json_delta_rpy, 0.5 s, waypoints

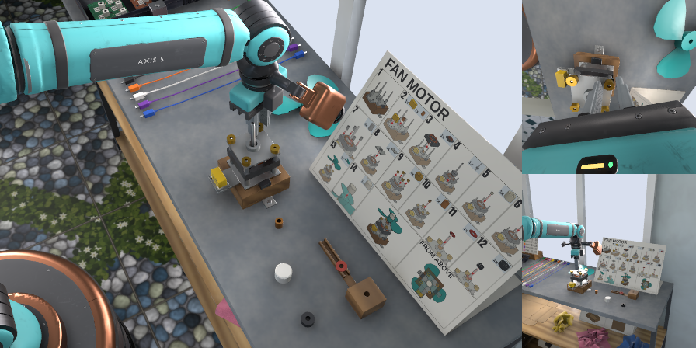R 697 159 129, 0 0 -100, 80 59 0, 25. Camera 542 -517 926, 13 57 -81, 97 -23 0

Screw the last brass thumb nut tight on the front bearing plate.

{"arm": {"position": {"x": 0.4, "y": -0.4, "z": -0.7}, "rotation": {"roll": 0.1, "pitch": -0.1, "yaw": 73.0}}}
